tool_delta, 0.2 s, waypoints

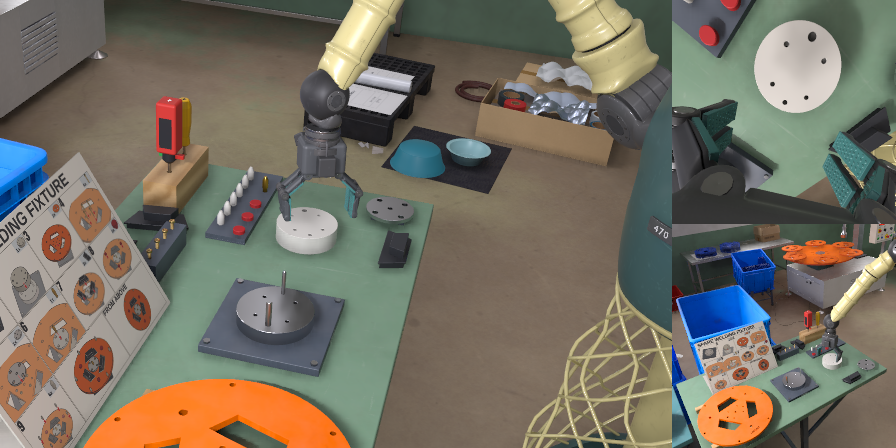R 36 816 1405, 2 100 -9, 97 0 23, 112. Base. Camera 911, 4 51 86, 100 -9 0

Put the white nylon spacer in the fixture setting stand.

R507495513502499507500 B500500500
